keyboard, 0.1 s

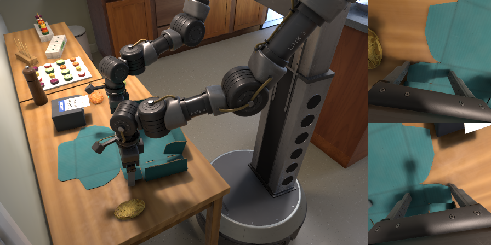R -258 685 814, -10 99 -8, -30 5 95, 97. L -187 691 593, -13 99 2, -31 -6 95, 97. Base. Camera 707, -1 65 76, 100 2 0

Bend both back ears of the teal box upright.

R> d2 r8 s5 j2 x1 L> x1
